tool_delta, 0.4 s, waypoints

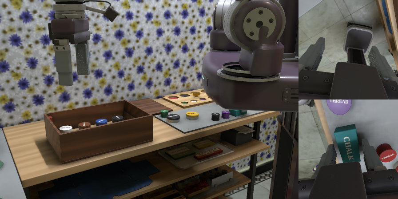R 403 443 1310, -1 100 -1, -56 1 83, 56. L -168 145 670, 0 100 0, 15 0 99, 94. Camera 484, 0 29 96, 100 1 0

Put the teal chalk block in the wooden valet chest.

R500500504500500500500 L500500500500500500500
